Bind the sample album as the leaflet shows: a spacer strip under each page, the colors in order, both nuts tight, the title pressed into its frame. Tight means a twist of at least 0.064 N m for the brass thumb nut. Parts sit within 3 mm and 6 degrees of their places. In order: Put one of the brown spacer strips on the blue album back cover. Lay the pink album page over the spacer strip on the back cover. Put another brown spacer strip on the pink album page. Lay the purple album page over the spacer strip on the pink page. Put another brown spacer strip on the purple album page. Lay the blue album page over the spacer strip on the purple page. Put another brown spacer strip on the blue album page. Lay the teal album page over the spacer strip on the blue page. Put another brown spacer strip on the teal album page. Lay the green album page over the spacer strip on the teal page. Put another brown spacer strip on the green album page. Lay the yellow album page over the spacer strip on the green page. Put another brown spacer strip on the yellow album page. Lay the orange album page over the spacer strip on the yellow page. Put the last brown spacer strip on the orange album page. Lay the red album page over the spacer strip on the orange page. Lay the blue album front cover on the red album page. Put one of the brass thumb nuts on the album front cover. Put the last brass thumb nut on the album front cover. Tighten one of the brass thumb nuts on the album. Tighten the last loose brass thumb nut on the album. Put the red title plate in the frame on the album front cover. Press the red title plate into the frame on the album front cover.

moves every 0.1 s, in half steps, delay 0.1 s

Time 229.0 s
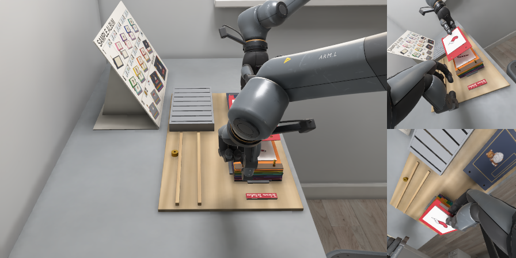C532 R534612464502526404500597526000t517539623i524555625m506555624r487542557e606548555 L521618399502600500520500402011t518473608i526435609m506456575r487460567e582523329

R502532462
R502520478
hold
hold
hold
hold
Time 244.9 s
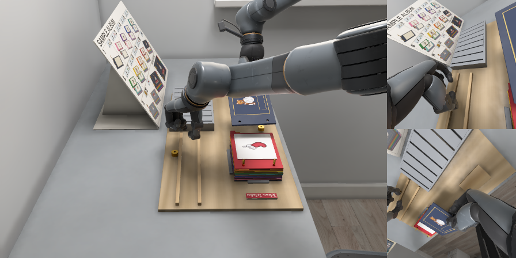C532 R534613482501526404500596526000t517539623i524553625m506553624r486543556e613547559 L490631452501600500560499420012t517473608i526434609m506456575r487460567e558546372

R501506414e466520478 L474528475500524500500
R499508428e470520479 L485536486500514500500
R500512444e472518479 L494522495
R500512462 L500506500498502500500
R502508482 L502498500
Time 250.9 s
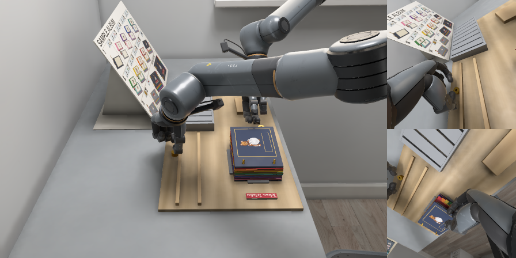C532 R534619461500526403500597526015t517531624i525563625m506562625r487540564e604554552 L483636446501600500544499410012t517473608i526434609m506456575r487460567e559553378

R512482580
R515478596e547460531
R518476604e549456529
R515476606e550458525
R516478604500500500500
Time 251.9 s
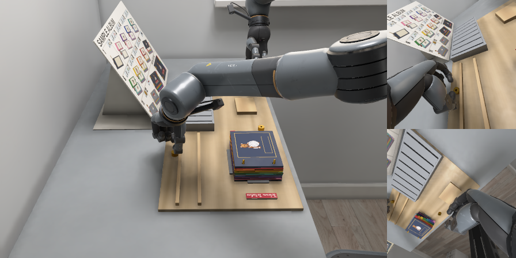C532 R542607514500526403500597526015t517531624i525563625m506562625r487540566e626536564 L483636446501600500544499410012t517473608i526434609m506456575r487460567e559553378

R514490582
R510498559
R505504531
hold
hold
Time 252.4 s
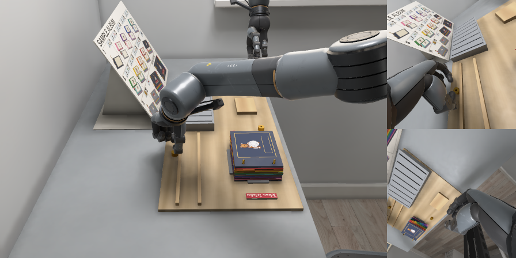C532 R544605530500526403500597526015t517531624i525563625m506562625r487540566e630534564 L483636446501600500544499410012t517473608i526434609m506456575r487460567e559553378

hold
L500500500
L500504500
L500508500
L500510498
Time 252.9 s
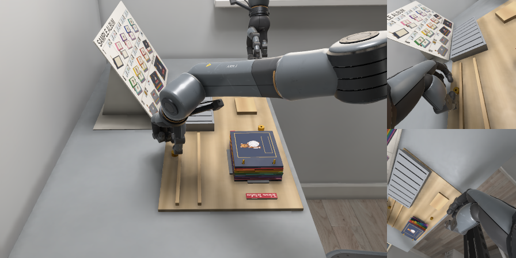C532 R544605530500526403500597526015t517531624i525563625m506562625r487540566e630534564 L483637446501600500544499410012t517473608i526434609m506456575r487460567e559553378

L498510498
L500510498
L500510500
L500508500
L500506500
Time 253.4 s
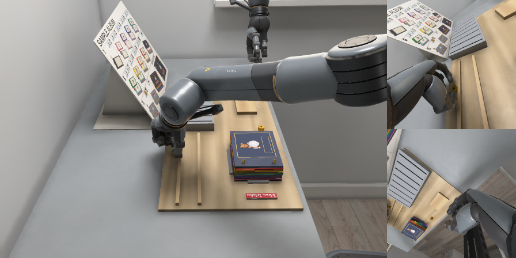C532 R544605530500526403500597526015t517531624i525563625m506562625r487540566e630534564 L483640446501600500544499410012t517473608i526434609m506456575r487460567e559555380

L500504498
L500504498
L500504500
hold
L500502500
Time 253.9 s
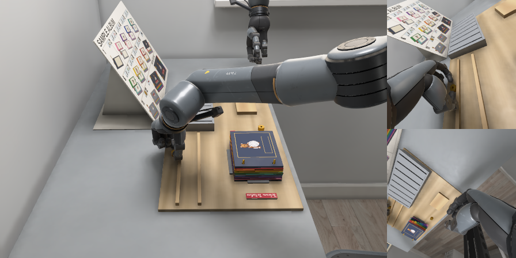C532 R544605530500526403500597526015t517531624i525563625m506562625r487540566e630534564 L483641446501600500544499410012t517473608i526434609m506456575r487460567e560556380

hold
L500502500
L500502500
hold
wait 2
Lt501501500
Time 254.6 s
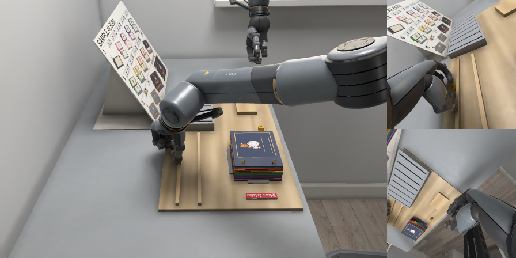C532 R544605530500526403500597526015t517531624i525563625m506562625r487540566e630534564 L483641446501600500544499410012t517473607i526434609m506456575r487460567e560557381

hold
hold
hold
hold
Lt501501501
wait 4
Lt501498501i500503500
Lt500495500i499505500
hold
Li499505500
Li499505500
Lt500501500i499505500
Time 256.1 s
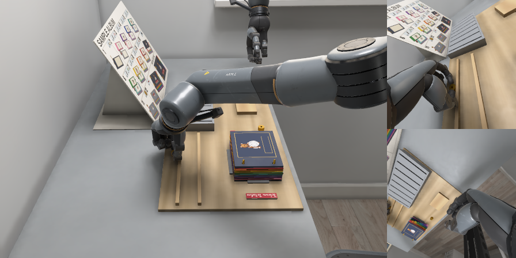C532 R544605530500526403500597526015t517531624i525563625m506562625r487540566e630534564 L483641446501600500544499410005t517469607i525439609m506456575r487460567e560557381

Li500501499r500500499
Lt501499499i500502498m500500497r500500497
hold
Lt501495498i500504498m500500497r500500497
Li500504499m500500497r500500497
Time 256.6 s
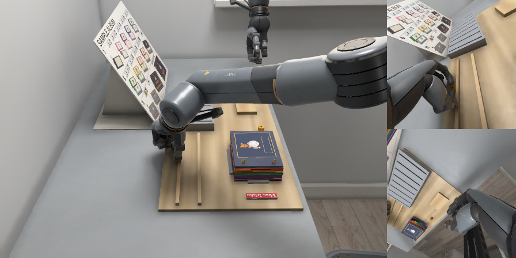C532 R544605530500526403500597526015t517531624i525563625m506562625r487540566e630534564 L483641446501600500544499410005t517470607i525441609m506456573r487460565e560557381

Lm500500497r500500497
Lm500500497r500500497
Lm500500497r500499498
L500498500m500500497r500499498
L500494500
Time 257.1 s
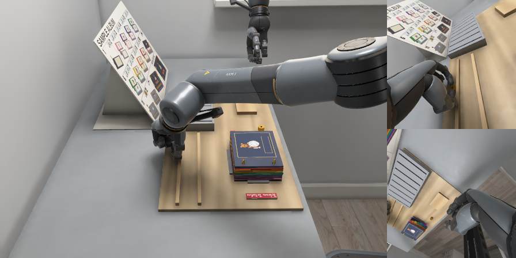C532 R544605530500526403500597526015t517531624i525563625m506562625r487540566e630534564 L483641446501600500544499410004t517469607i525442609m506456568r487460561e560556381

L500486500
L500476500t501495499i500505498m500500499r500499498
L500458498m500499498
L502440496500498500500
L520434486500486502500e494434435
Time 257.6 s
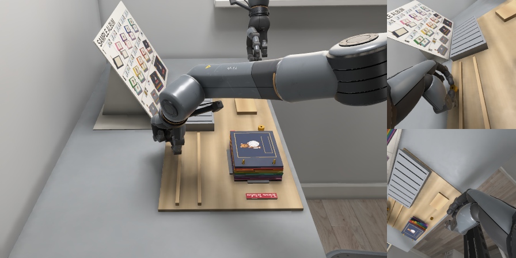C532 R544606530500526403500597526015t517531624i525563625m506562625r487540566e630534564 L483636446501600500544499410004t517469608i525442609m506456566r487458558e559553378

L541440472500472500500m500500499r500499499e503420414
L558466462500462498500e515446411
L564488462502460498500e524484418
L570502463502458498500
L579502456502448498500
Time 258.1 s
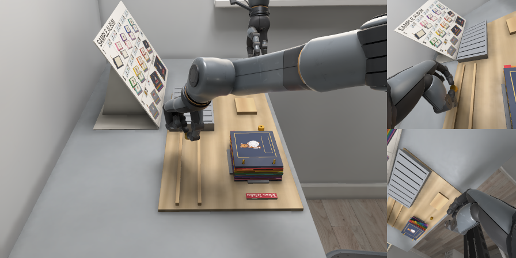C532 R544605530500526403500597526015t517531624i525563625m506562625r487540566e630534564 L494624438501600499565499424004t517469608i525442609m506455564r486457557e561540357

L588500448502440498500
L592498445500436500500
L590498445500438500500
L573506455500450500500e532516465
L552514467500464498500
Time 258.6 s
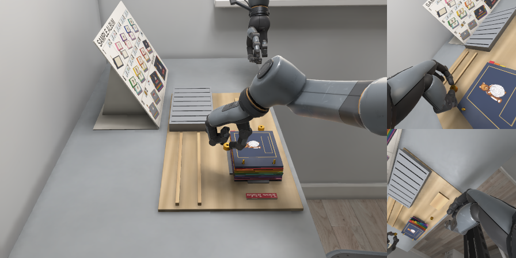C532 R544605530500526403500597526015t517531624i525563625m506562625r487540566e630534564 L517623425501600501595500468004t517469608i525442609m506455564r486457557e574547337

L526512482498480498500
L507506493498492498500
hold
L500502500
hold
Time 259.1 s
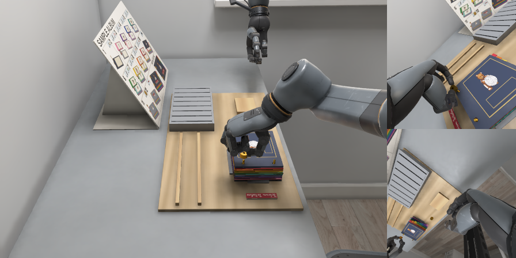C532 R544606530500526403500597526015t517531624i525563625m506562625r487540566e630534564 L524625421501600501599499484004t517469608i525442609m506455564r486457557e577549335

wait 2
L500502500
L500506500
L502508500
L502510500
L500508500
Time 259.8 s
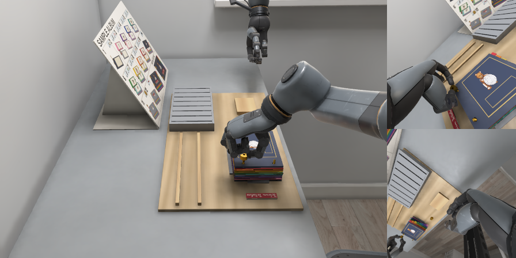C532 R544605530500526403500597526015t517531624i525563625m506562625r487540566e630534564 L524626421501600500599499484004t517469608i525442609m506455564r486457557e577549335

L500506500
L500504500
L500504500
L500504500
hold
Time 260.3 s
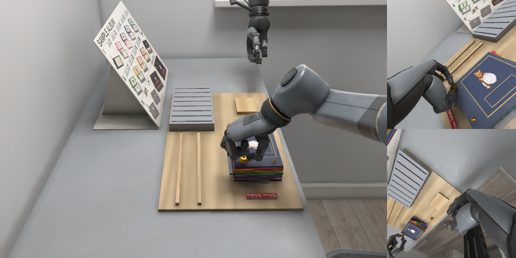C532 R544605530500526403500597526015t517531624i525563625m506562625r487540566e630534564 L524628421501600500599499484004t517469608i525442609m506455564r486457557e577550335

L500504500
L500504500
L500504500
L500500500t501494498i500505498
hold
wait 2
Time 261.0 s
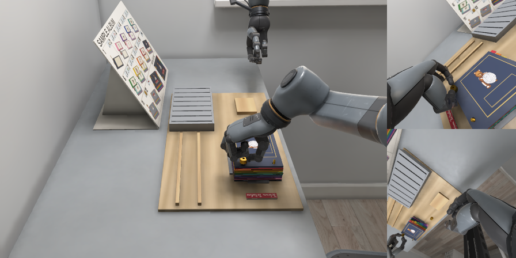C532 R544605530500526403500597526015t517531624i525563625m506562625r487540566e630534564 L524628421501600500599499484004t517469608i525442610m506455564r486457557e577551335

hold
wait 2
L500500500500514500500
L500500502500530500500
L500500502500548500500
L500500502500560500500
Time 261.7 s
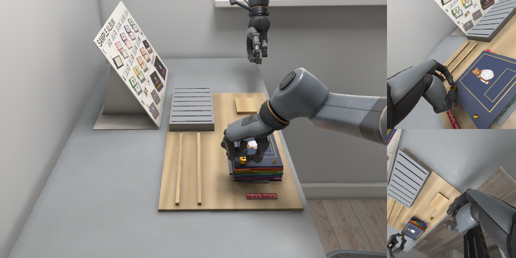C532 R544605530500526403500597526015t517531624i525563625m506562625r487540566e630534564 L524628421501600500595499470004t517469608i525442610m506455564r486457557e578550334

L500500504500566500500
L500500504500568500500e487450505
L502500504500568500500
L502500504500562500500
L502498504500548500500
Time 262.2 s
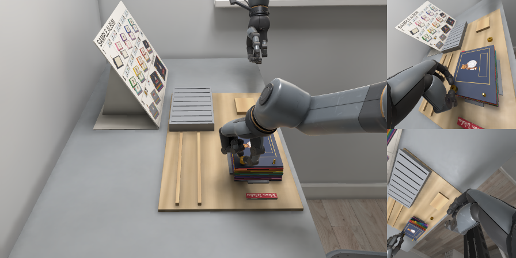C532 R544605530500526403500597526015t517531624i525563625m506562625r487540566e630534564 L524628422502600500560499420004t516469608i525442610m506455564r486457557e576538334

L502498502500532500500
L502500502500526500500
L502500502500524500500
L496498500498522500500e477450548
L498500500498526500500
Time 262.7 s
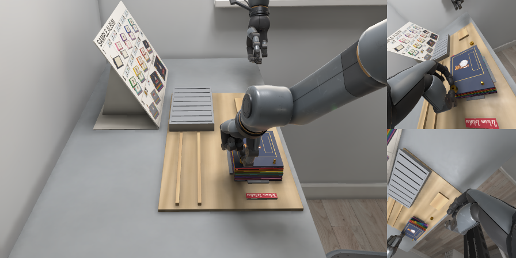C532 R544605530500526403500597526015t517531624i525563625m506562625r487540566e630534564 L524628422501600501534500406004t517469608i525442610m506455564r486457557e569522344

L500500502498536500500
L504500502500546498500
L504500500500554498500
L504498502500562500500e491548509
L504498502500566500500
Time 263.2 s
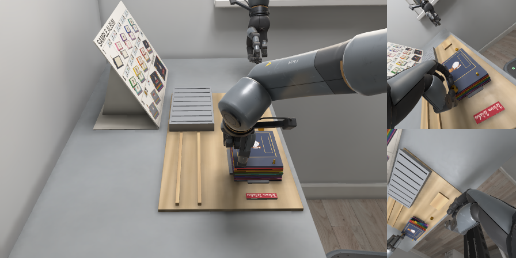C532 R544605530500526403500597526015t517531624i525563625m506562625r487540566e630534564 L524628423502600500495500400004t517469608i525442610m506455564r486457557e569531343

L504498502500568500500
L504500502500568500500e478528544
L504500500500568500500
L504498500500558500500
L502500500498544500500
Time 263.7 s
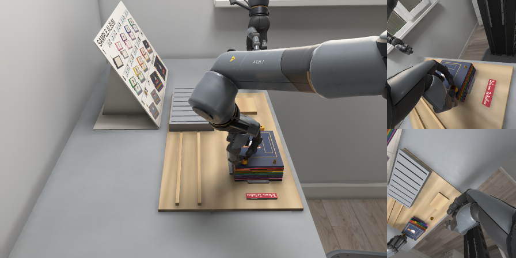C532 R544605530500526403500597526015t517531624i525563625m506562625r487540566e630534564 L525628423502600501437502422004t517469608i525442610m506455564r486457557e564540352

L502500500498528500500
hold
Lt500497499i500502499
L500498500500500502500t501500500i500499500
Lt500501500
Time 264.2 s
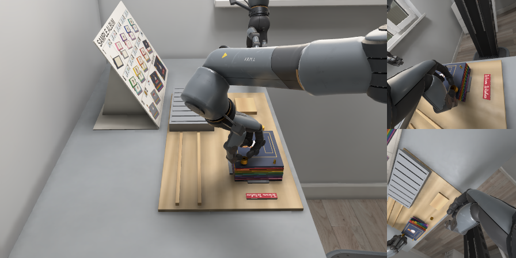C532 R544606530500526403501597526015t517531624i525563625m506562625r487540566e630534564 L525628423502600500425502434004t517469608i525442610m506455564r486457557e562543357

Lt500502500i500498500
Lt500503500i500497500
Lt500506500i501492500m500501504r500501503
Lt500504499i501493499m500500506r500502506
Lt500502499m500500506r500503507
Lm500500506r500502506
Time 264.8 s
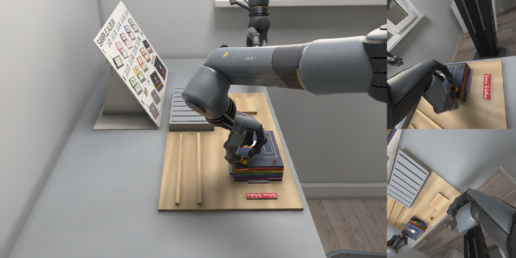C532 R544605530500526403500597526015t517531624i525563625m506562625r487540566e630534564 L525628423501600500425501434012t517474608i526435610m506456567r487458559e562542357

Lt500499500m500500505r500501504
hold
Lm500500502
Lr500500501
hold
Lm500500501
L500482500
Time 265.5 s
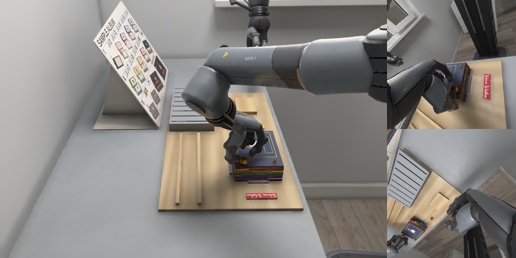C532 R544605530500526403500597526015t517531624i525563625m506562625r487540566e630534564 L525628423501600500425501434012t517474608i526434609m506456574r487460566e562542357

L500454500e501470490
L503444508500486500500e504462482
L510454521500464500500e511464469
L515472534500446498500e514472465
L514486538500436500500e515474467
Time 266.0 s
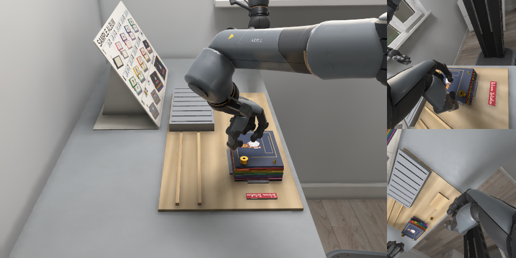C532 R544606530500526403500597526015t517531624i525563625m506562625r487540566e630534564 L526618426501600500434501425012t517474608i526434609m506456575r487460567e563536353

L514496540500432500500e513470475
L514500542500430500500e510462485
L514502540500436500500e504456498
L514500538502442502500e501446510
L511500533502448502500e494426536
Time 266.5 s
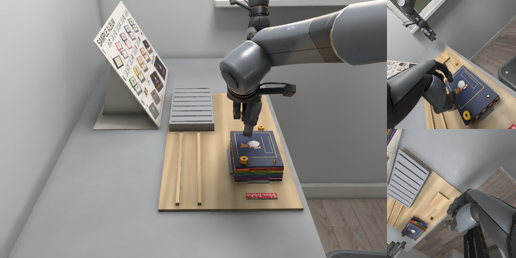C532 R544605530500526403500597526015t517531624i525563625m506562625r487540566e630534564 L530617436502600499489499401012t517474608i526434609m506456575r487460567e566526348

L510500525502458502500e493426546
L508500519500468502500e498462524
L512500517500472500500e501516490
L510502517502472500500e503554466
L506502517502468500500e503570466
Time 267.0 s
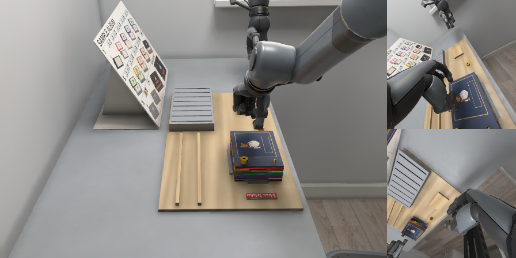C532 R544606530500526403500597526015t517531624i525563625m506562625r487540566e630534564 L533617444502600499526498403012t517474608i526434609m506456575r487460567e565515354

L508500525500454500500
L512500537500440500500
L514498544502432502500
L514498544502430502500
L516498544502430502500e478550556
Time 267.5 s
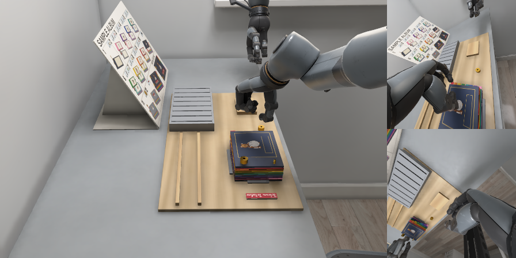C532 R544605530500526403500597526015t517531624i525563625m506562625r487540566e630534564 L535617451502600499567498425012t517474608i526434609m506456575r487460567e564536350

L518500544500430502500e474540576
L518500544500430502500e477538584
L518500544500432500500e483538593
L518500544498432500500e490540601
L520502542498432500500e493526606
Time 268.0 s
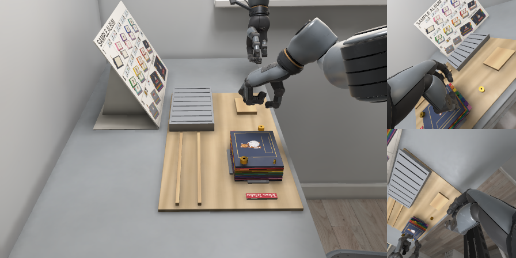C532 R544605530500526403500597526015t517531624i525563625m506562625r487540566e630534564 L539616463501600501598499481012t517474608i526434609m506456575r487460567e559547369

L520504542498430500500e501522607
L518512542498434500500e512530602
L513548531498452500500e520542578
L508584517498472500500e523546551
L503586506500488500500e521540528
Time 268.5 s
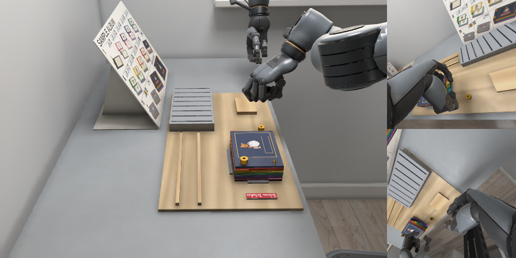C532 R544606530500526403500597526015t517531624i525563625m506562625r487540566e630534564 L543621474502600500592499539012t517474608i526434609m506456575r487460567e561557394

L502570500e515528514
L502540498
L502514500
hold
hold
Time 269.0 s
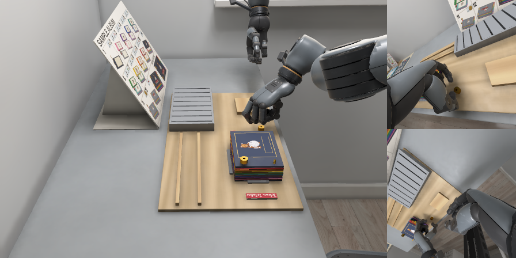C532 R544605530500526403500597526015t517531624i525563625m506562625r487540566e630534564 L544636474501600500590499544012t517474608i526434609m506456575r487460567e564563398

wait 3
L500502500
L500506500
L502508500
L500508500
L500510500
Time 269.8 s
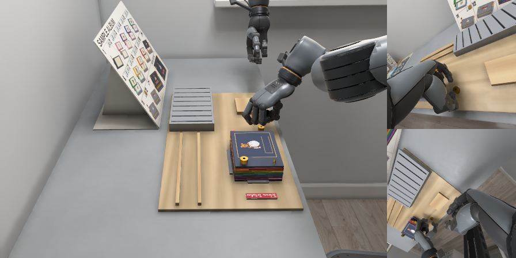C532 R544605530500526403500597526015t517531624i525563625m506562625r487540566e630534564 L544637474502600500590499543012t517474608i526434609m506456575r487460567e564563398

L500510500
L500510498
L500508498
L500508500
L500508500
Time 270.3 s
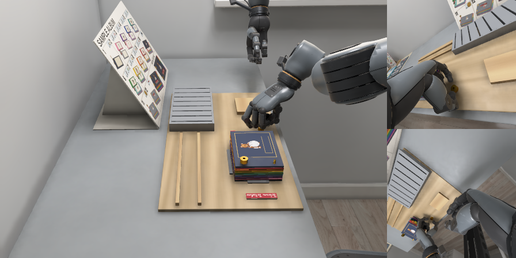C532 R544605530500526403500597526015t517531624i525563625m506562625r487540566e630534564 L544640474502600500590499544012t517474608i526434609m506456575r487460567e565565398

L500508500
L500506500
L502504500
L502504500
hold
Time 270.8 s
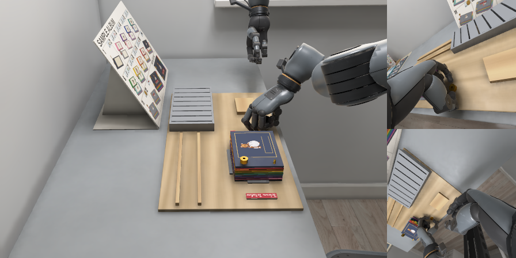C532 R544605530500526403500597526015t517531624i525563625m506562625r487540566e630534564 L544642474502600500590499543012t517474608i526434609m506456575r487460567e565566399

L500502500
L500502500
L500504500
hold
L500502498
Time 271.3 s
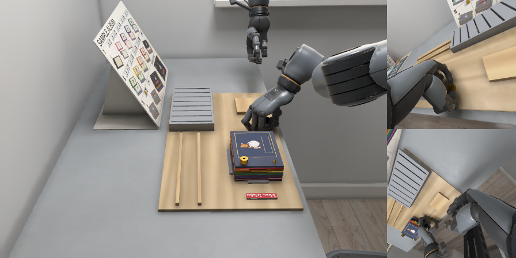C532 R544605530500526403500597526015t517531624i525563625m506562625r487540566e630534564 L544642474502600500590499544012t517474608i526434609m506456575r487460567e566566399

L500504498
hold
L500500500
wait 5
Li500501500
Lt501500500
L500498498
Lt500495500i499505500
L500498500
Li500505500
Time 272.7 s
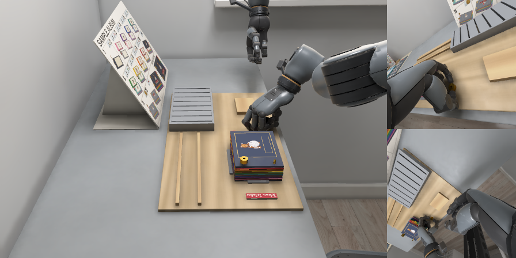C532 R544605530500526403500597526015t517531624i525563625m506562625r487540566e630534564 L544642474502600500590499544009t517472608i525437609m506456575r487460567e566566399

Li500505500
Lt500502500i500501500
Lt501500499i500502499m500500498r500500499
Lt501498498i500503498m500500497r500500497
Li500503498
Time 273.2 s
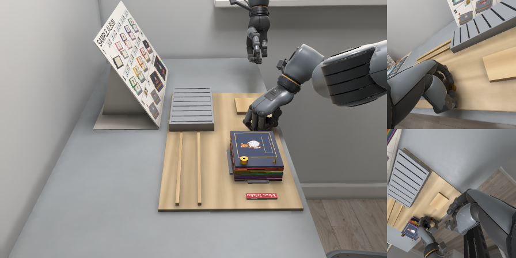C532 R544605530500526403500597526015t517531624i525563625m506562625r487540566e630534564 L544642474502600500590499544006t517471608i525440609m506456574r487460566e566566399

Lt501495498i500505498m500500497r500500497
Lt500495499m500500497r500500497
Lm500500497r500500497
Lm500500497r500500497
Lt501496499m500500497r500500497
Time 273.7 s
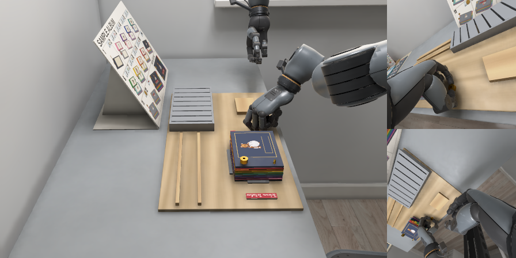C532 R544605530500526403500597526015t517531624i525563625m506562625r487540566e630534564 L544642474502600500590499543004t517469607i525441609m506456569r487460561e566566399

L500498500m500500497
L500494500m500500497r500499498
L500488500
L500484500m500500497r500499498
L500472500
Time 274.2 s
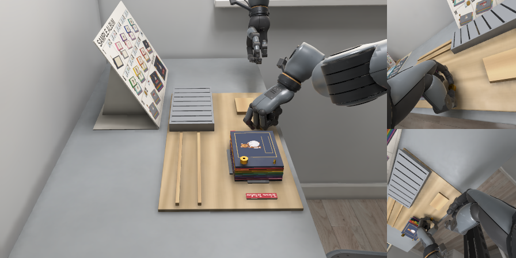C532 R544605530500526403500597526015t517531624i525563625m506562625r487540566e630534564 L544641474502600500590499543004t517469607i525441609m506456565r487459558e565566399

L500454498
L499440492m500499499r500498499
L498430478e482472474
L499440454e481470452
L498468423e485480426
